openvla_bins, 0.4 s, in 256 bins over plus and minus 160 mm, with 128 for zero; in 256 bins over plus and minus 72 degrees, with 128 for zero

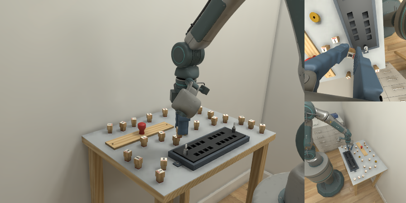R 98 94 939, -3 95 32, 13 32 -94, 18. Camera 494, 2 -94 -34

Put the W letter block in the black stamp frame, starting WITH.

153 140 134 129 82 111 0
